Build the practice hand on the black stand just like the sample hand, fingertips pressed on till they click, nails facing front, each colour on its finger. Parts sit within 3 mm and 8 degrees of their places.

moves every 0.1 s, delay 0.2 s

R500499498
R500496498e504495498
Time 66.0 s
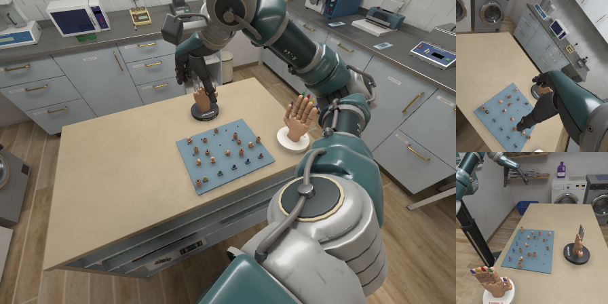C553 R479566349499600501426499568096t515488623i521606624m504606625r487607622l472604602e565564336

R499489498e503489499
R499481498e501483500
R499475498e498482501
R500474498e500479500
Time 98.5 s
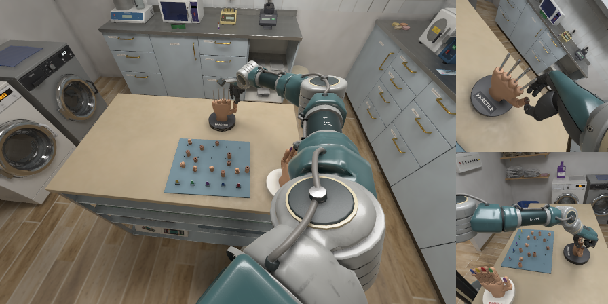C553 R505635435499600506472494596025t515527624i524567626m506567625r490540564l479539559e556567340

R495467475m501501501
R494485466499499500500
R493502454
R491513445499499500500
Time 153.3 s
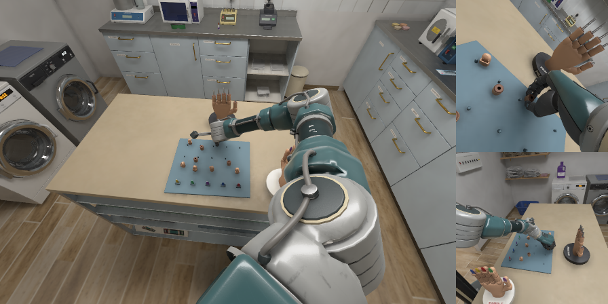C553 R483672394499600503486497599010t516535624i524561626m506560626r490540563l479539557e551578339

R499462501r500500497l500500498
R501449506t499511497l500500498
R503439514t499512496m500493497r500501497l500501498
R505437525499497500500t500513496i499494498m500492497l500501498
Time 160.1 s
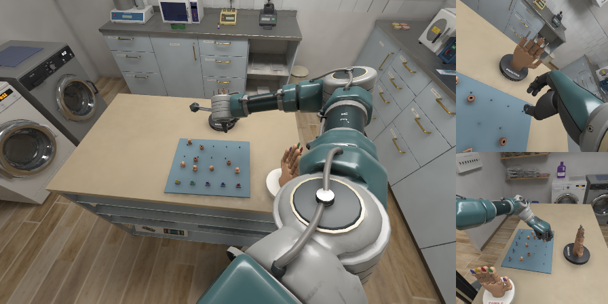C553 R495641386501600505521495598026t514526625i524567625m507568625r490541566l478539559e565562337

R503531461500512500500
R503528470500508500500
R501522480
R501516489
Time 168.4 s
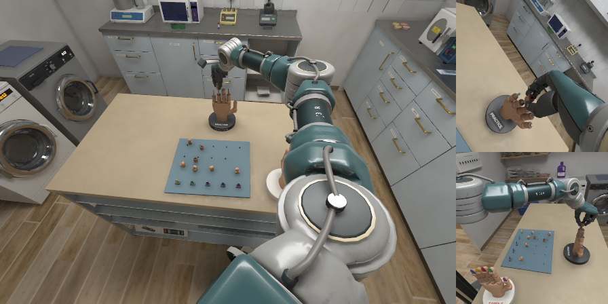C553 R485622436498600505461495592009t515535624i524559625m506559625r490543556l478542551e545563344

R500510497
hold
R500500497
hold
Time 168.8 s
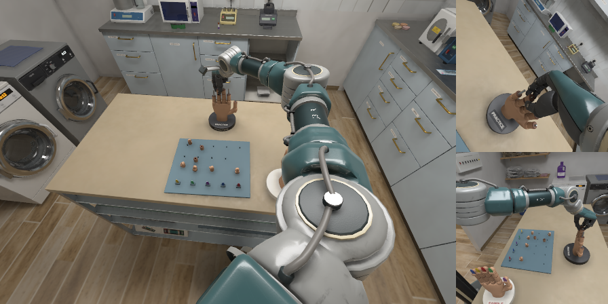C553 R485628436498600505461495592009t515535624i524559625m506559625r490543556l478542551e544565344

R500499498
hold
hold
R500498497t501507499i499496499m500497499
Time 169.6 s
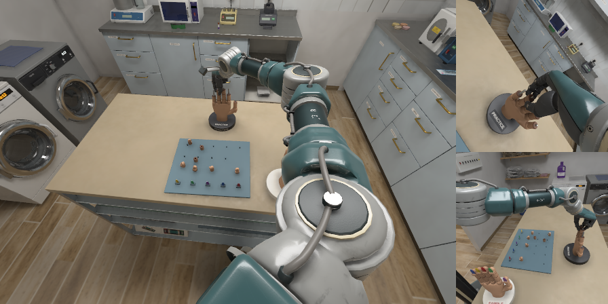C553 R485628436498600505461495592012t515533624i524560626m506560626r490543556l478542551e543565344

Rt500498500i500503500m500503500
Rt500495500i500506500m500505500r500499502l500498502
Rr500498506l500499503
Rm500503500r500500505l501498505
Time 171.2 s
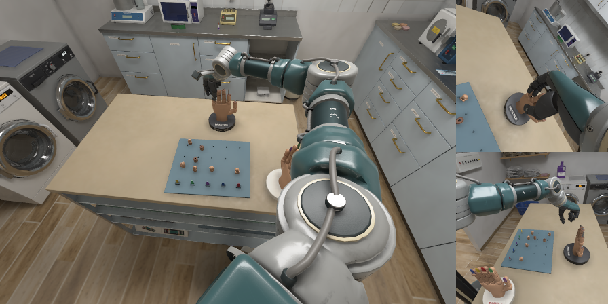C553 R477623415497600504446495584026t515526625i523567625m506567625r490540566l478540559e556561341

R481534449499475500500
R480536447500475500500
R480537447500477500500e498507500
R480538447499478500500
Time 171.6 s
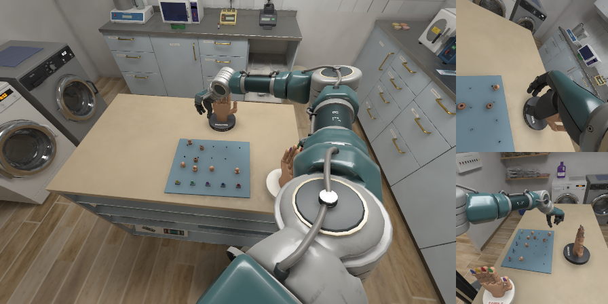C553 R470636397497600503422496562026t515526625i523567625m506567625r490540566l479539560e559564339

R481535450499480500500
R483533454499483499500
R486529463500488499500
R490527471500493500500
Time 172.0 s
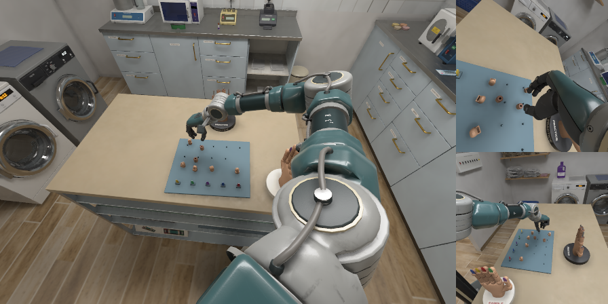C553 R463651377497600501408497538026t515526625i523567625m506567625r490540566l479539560e556568340

R493521481500497500500
R497515489500499500500
R498508495
R500504497
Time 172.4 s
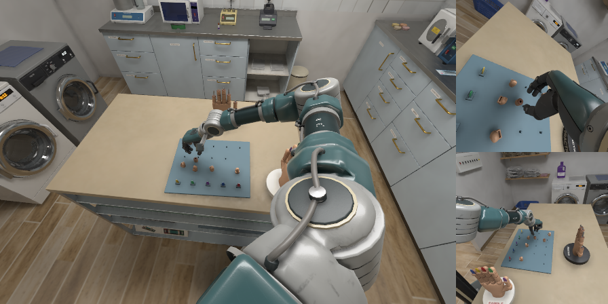C553 R459659369497600501405497532026t515526625i523567625m506567625r490540566l479539560e554571340

hold
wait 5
R500504498
R500511499500500501500
R500519499
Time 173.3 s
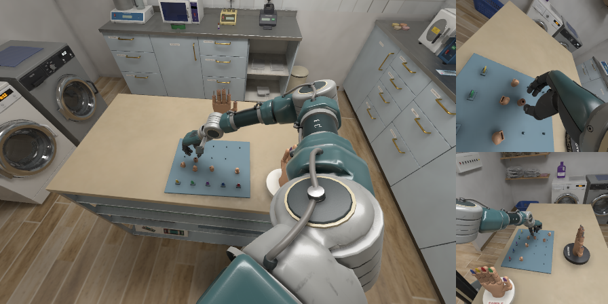C553 R459661369497600501405497532026t515526625i523567625m506567625r490540566l479539560e553573340

R500523499
R500519498e489508502
R500513497
hold
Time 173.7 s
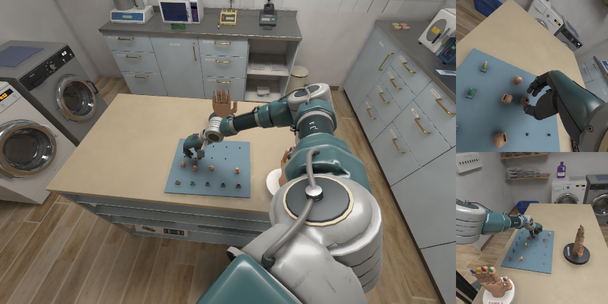C553 R459669369496600501405496532026t515526625i523567625m506567625r490540566l479539560e549576340

hold
R500499498
hold
hold
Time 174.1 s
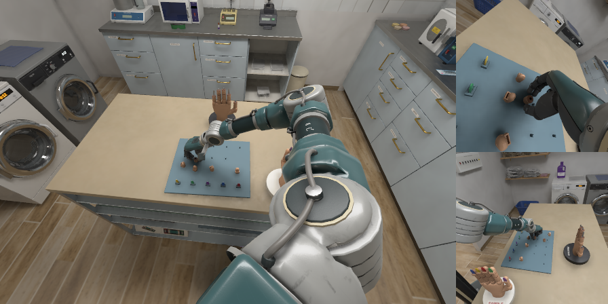C553 R459671369496600501405496532026t515526625i523567625m506567625r490540566l479539560e549576340

Rt500506500i500497501m501496501
R500500497
Rt500506500i500495500m500495500
Rt500506500i500493500m500494500
Rt500505500i500494500m500494500
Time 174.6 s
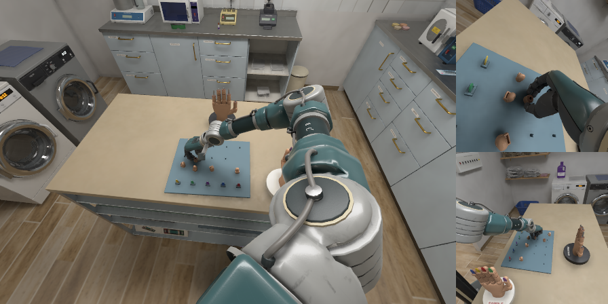C553 R459671369496600501405496532018t515531625i523564626m507563626r490540566l479539560e549576340

Rt500501500i500499500m500495500
Rt501505499i500496499m500498499
R500500498t501511497i499494498m500497498r500500498l500500499
Rt501514495i499492497m499496497r500500497l501500497
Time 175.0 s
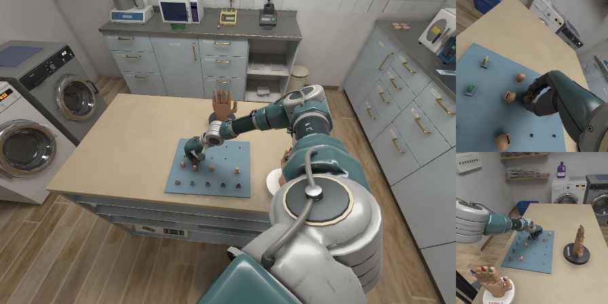C553 R459671369496600501405496532013t514532625i524561626m507558626r490540566l479539560e549577341

Rr500500497
Rr500500497l501501497
R500496497m500495498r500500497
R500491497t502512497r500500497l500500498
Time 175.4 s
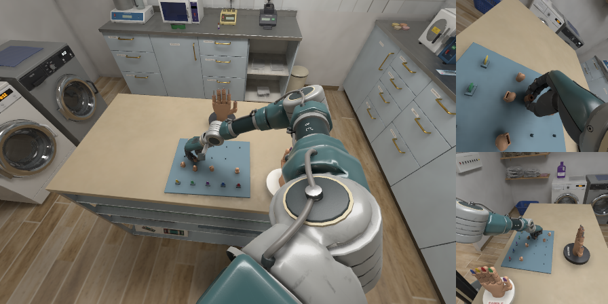C553 R459672369496600501405496532009t514535624i525559625m506559625r490540563l479539557e549577340

R501483501m500494498r500500497l500500498
R503476508i498493498l500500498
R506470520500504500500t502513496r500501497l500501498
R509466531500509500500t501513496l500501498
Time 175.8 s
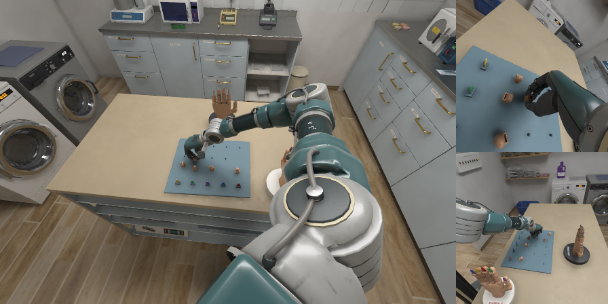C553 R460667370496600501405496532009t515535625i525560625m506559625r490540560l479540554e550575341

R512464540500514500500i498492497
R514462546500517500500r500501499l500501499
R516463549500520500500t501514495
R515462550501521500500e498488503
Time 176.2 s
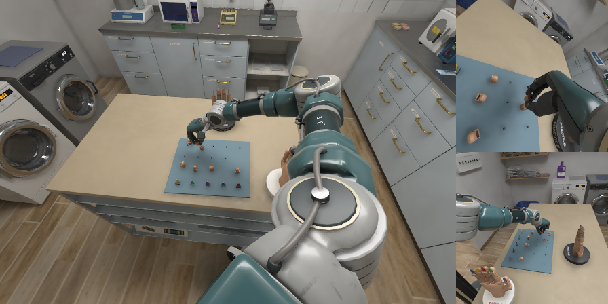C553 R464654384496600501410496544009t515535625i524560626m506558625r490541557l478541552e553570341

R515462550501522499500t501515495i498491498m500493497r499501499
R515462550501522499500i498491497
R516463549500522500500r499502499
R515463548501520500500
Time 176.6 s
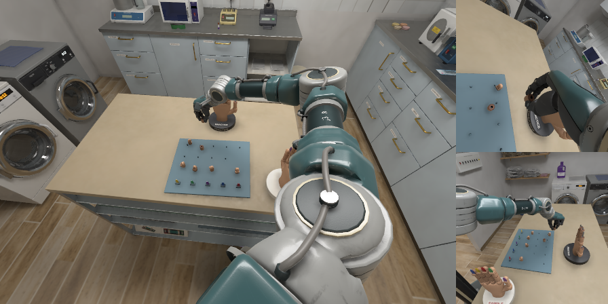C553 R470637408497600502430497571009t515536624i524560626m506559625r490542556l478542551e553564342

R514465545501518500500
R512469540501515500500
R511475534501512499500
R509481527501508499500
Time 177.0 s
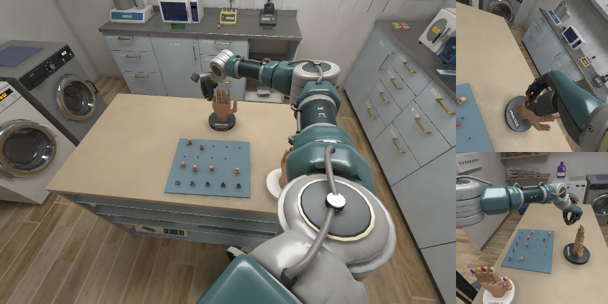C553 R475625425498600502448497586009t515535624i524559626m506559625r489543556l478542551e548562343

R506489519501505500500
R504496512
R502500505
hold
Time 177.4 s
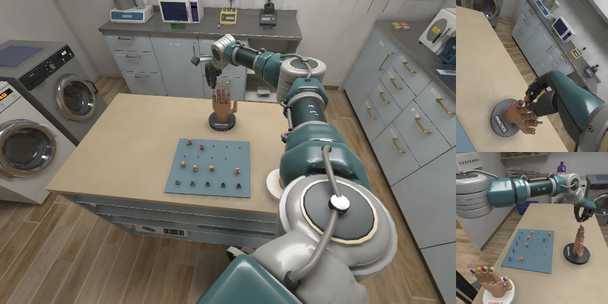C553 R479619436498600503458496591009t515535624i524559626m506559625r489543556l478542551e540561345

hold
hold
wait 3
R501502496499500500500
R502504495e497500501
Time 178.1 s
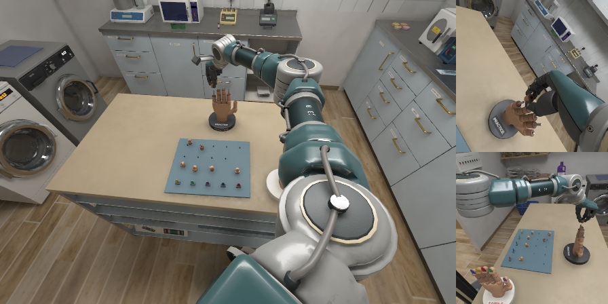C553 R479619437498600503458496591009t515535624i524559626m506559625r489543556l478542551e539562345

R502506495
R501506497500500501500
R500508497
R500509498
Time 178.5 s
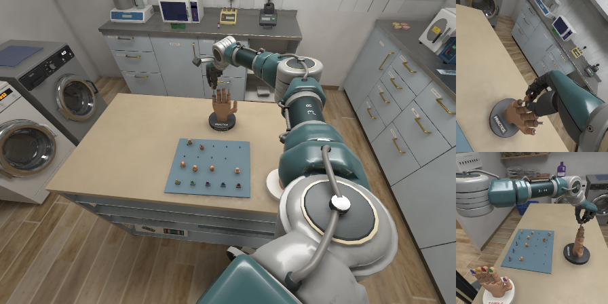C553 R480621436498600502458497591009t515535624i524559625m506559626r489543556l478542551e539562345

R500513497
R500516497
R500515497
R500510498
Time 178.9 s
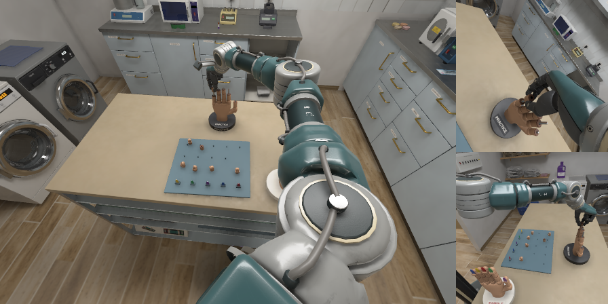C553 R480625437497600502458497591009t515535624i524559625m506559626r489543556l478542551e538563345

hold
hold
hold
Rt500507498i499496499m500496498
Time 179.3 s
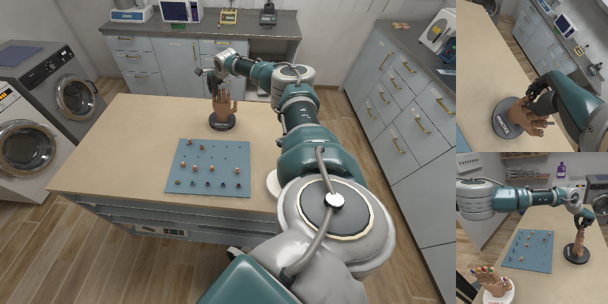C553 R479630437497600502458497591009t515535624i524559625m506559625r489543556l478542551e537566345

Rt500499500i500499500m500499500
R500498497i500501500m500501500
Rt500499500i500502500m500502500
Rt500499500i500503500m500503500
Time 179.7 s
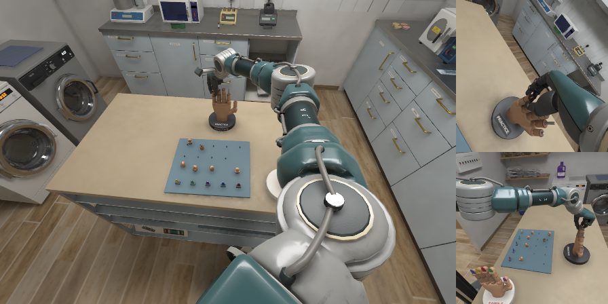C553 R479630437497600502458497591010t514534625i524560626m506559626r489543556l478542551e537565345

Rt500498500i500503500m500503500
Rt500493500i500506500m500507500r500498504l500499502
Ri499505500m500505500r500499503l501498505
Rt501496500i499503500m501503500r500498506l500499504
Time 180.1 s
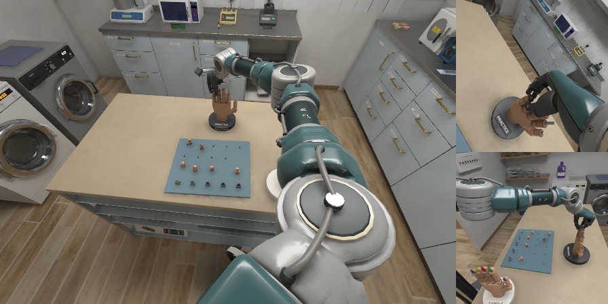C553 R479630437497600502458497591016t514532625i525563626m506562626r489543556l478542551e537565345

R500495497r500500504
R500489497r500500504l500500502
R500481495r500500502
R499475491500501500500r500500502l501500502
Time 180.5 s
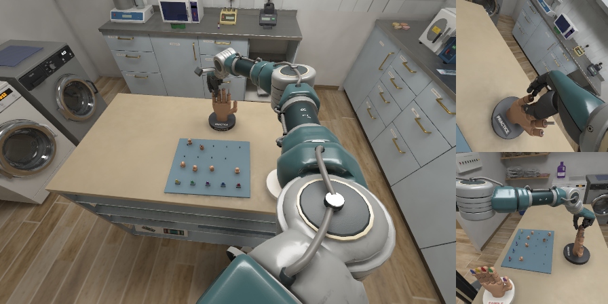C553 R479629437497600502458497591026t515526625i524568626m506567626r490541562l478540556e537565345

R496476484500504500500
R493483475500509500500r500500502l501500502
R491494468500512499500r500499501
R490504466500513499500l500499501e511495497
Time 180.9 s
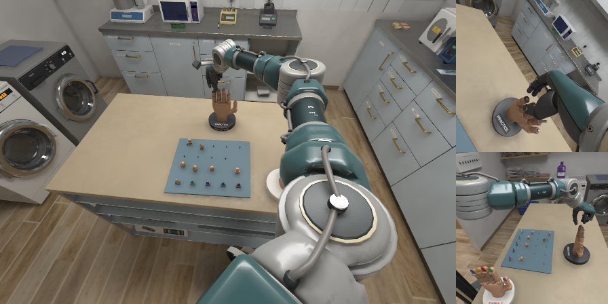C553 R478621433497600502461497592026t515526625i524568626m507567626r490541565l478540558e543561344

R491511469500512500500r500499501e505498499
R493512476500511500500
R494514479500514500500
R493517477500520499500
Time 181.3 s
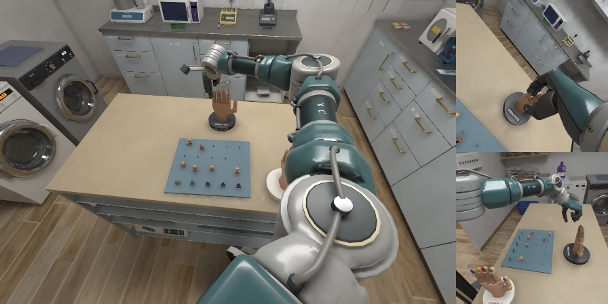C553 R475622422498600503475496597026t515526625i524568626m507567626r490540566l478539559e547559344

R492521472500526499500
R490525469500531499500
R490530466500533499500
R489533464500533499500
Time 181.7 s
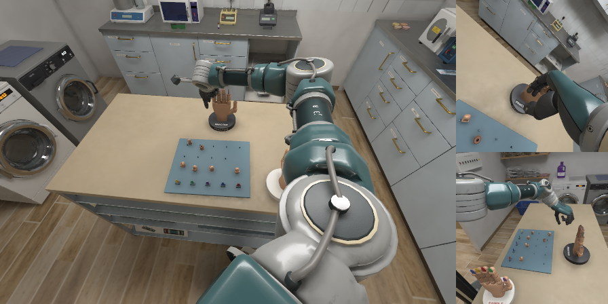C553 R473629413499600504501497600026t515526625i524568626m507567626r490540566l478539559e544562344

R489535464500531499500e463518501
R489535465500529499500
R491531469500525499500
R493527473500520500500
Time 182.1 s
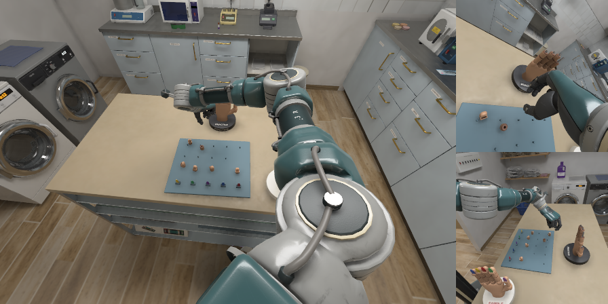C553 R469642400501600503545497589026t515526625i524568626m507567626r490540566l478539559e532569345

R495523479500513500500
R496522483500507500500
R497519488
R498514493
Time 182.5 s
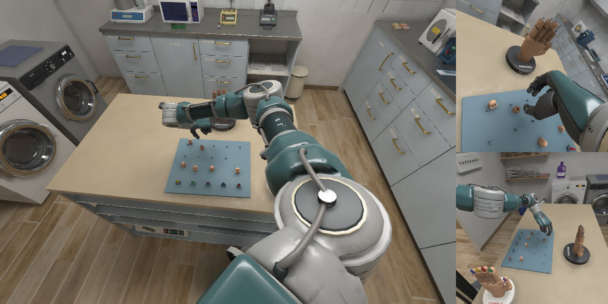C553 R466654389502600503568497573026t515526625i524568626m507567626r490540566l478539559e522576344

R499507497
R500503498
hold
hold
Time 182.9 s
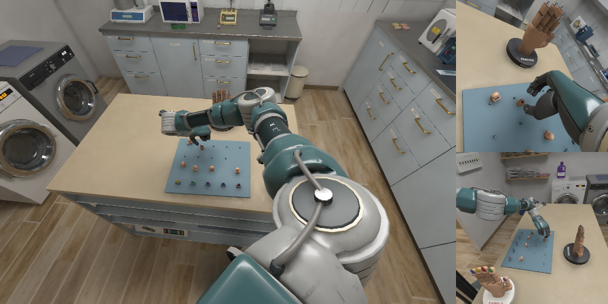C553 R465661387502600502570497571026t515526625i524568626m507567626r490540566l478539559e519580343

hold
hold
hold
R500499500
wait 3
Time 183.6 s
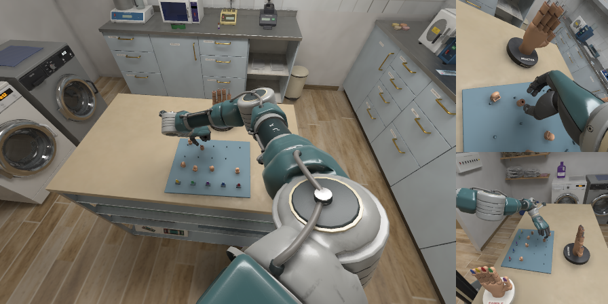C553 R465661387502600502570497572026t515526625i524568626m507567626r490540566l478539559e519580343

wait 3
R501504498500500499500
R501511497
R501519497
R500523498e490510495
R501520498
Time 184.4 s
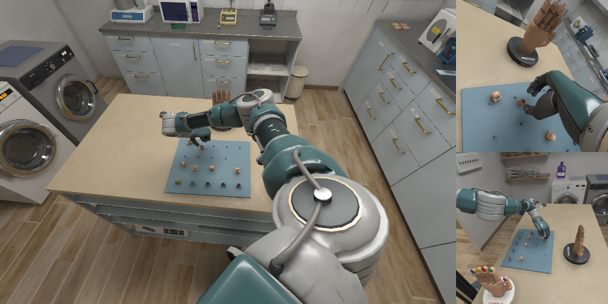C553 R465663387503600502570497572026t515526625i524568626m507567626r490540566l478539559e518581342

R500513498
R500506499
hold
R500499498
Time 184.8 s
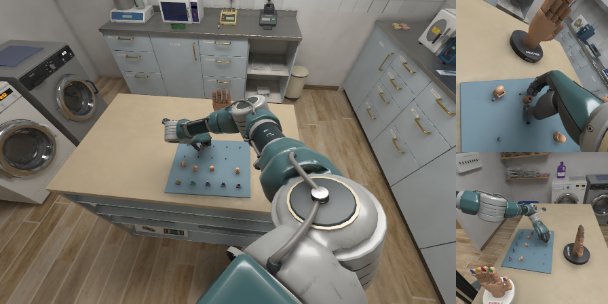C553 R465672386503600502570497571026t515526625i524568626m507567626r490540566l478539559e515585340

hold
hold
R500500499t500506500i500494500m500494500
hold
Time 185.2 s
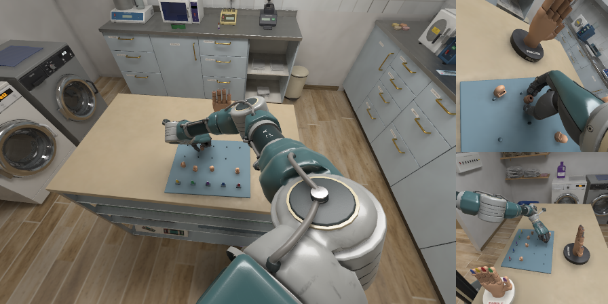C553 R465672386503600502570497572026t515526625i524568626m507567626r490540566l478539559e515585340

Rt500506500i500493500m500494500
Rt500506499i500493499m500494499
Rt500503499i500493499m500494499
Rt500504499i500498499m500498499
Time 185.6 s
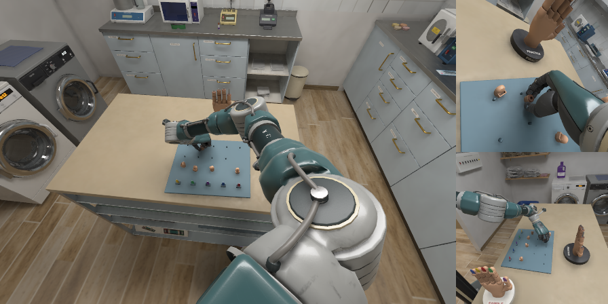C553 R465672386503600502570497572013t515532625i524560626m507560626r490540566l478539559e515585340

Rt501511497i499497499m499497498r500500498l501500499
Rt502517495i499495498m499495497r500500497l501500497
Rt502516495i498493497
Ri498491497m500494498r500500497l501501497
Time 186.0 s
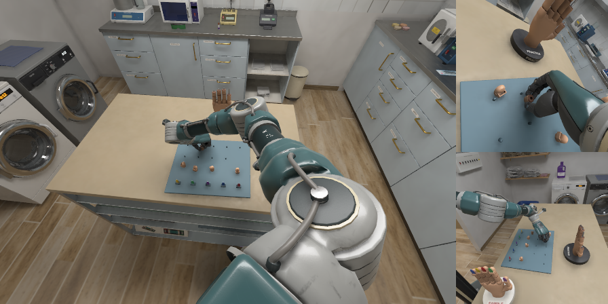C553 R465672386503600502570497572011t515533624i524559626m506559625r490540565l479539559e515585340

Rr500500497
R501496498r500500497l501501498
R501490498r500500497l500500498
R503480502
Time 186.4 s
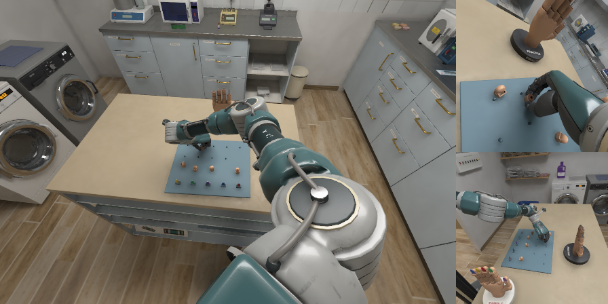C553 R465672386503600502570497572009t515535624i524560626m506558625r490540562l479540555e515585340

R507469509500499500500r500501497l500500498
R512460518500495500500
R518453526500489500500e529470510
R523449532500484500500r500501498l500501499
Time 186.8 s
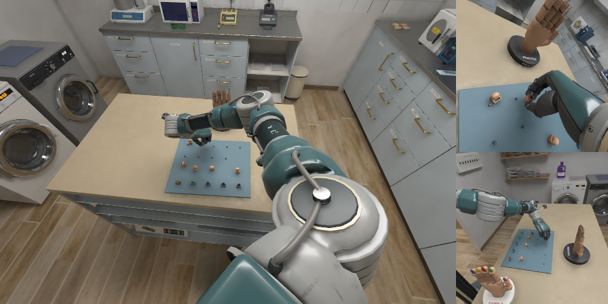C553 R468661390503600502568496573009t515535624i524559626m506558625r490541558l479540552e521579343

R525447535500481500500
R525448536499479500500
R525448536499478500500i498490497r500502499l500501499
R524451534500478501500
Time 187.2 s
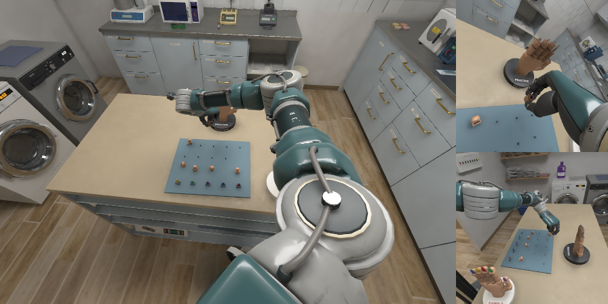C553 R477640405502600503547497588009t515535624i524559626m506558625r490541556l478541551e536567345

R522456531500479501500
R519463528500481500500
R517471524501485500500
R517477524501488500500e509490498
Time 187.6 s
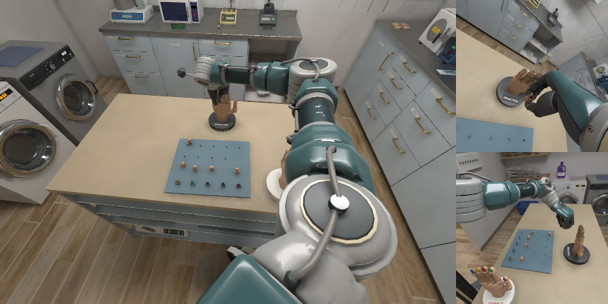C553 R484624417501600503523497597009t515535624i524559626m506558625r490543556l478542551e546561344

R519480527500491501500
R521484530500493501500
R520494528500494500500
R516503521501495500500
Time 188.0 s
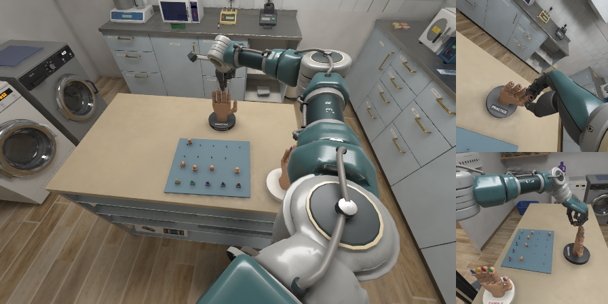C553 R493614430500600503506497600009t515535624i524559626m506558625r490543556l478542551e550557343

R509507511
R504506503
hold
hold
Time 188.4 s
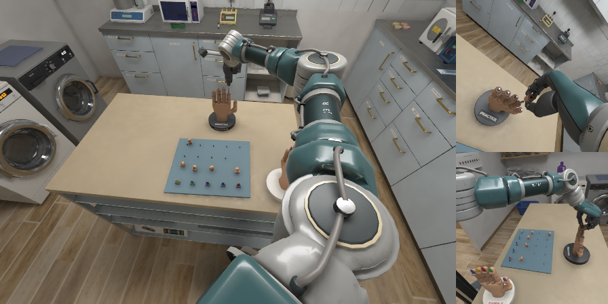C553 R497616436500600503502497600009t515535624i524559626m506558625r490543556l478542551e549558343

hold
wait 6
R500499497
Rt503514496i497490496
hold
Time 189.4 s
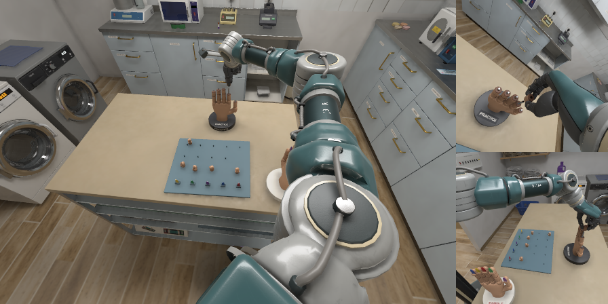C553 R497616437500600504502496600009t515535624i524559626m506558625r490543556l478542551e549558343

hold
hold
hold
hold
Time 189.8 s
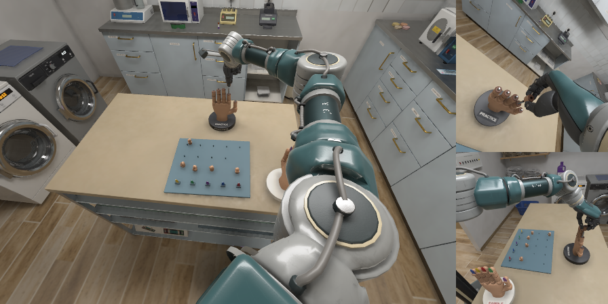C553 R497616436500600504502496600010t515534625i523559626m506558625r490543556l478542551e549558343

R499501497
R499504496501500501500
R500507496
R501507497500500501500t502515495m500496498
R500507498
R499508498
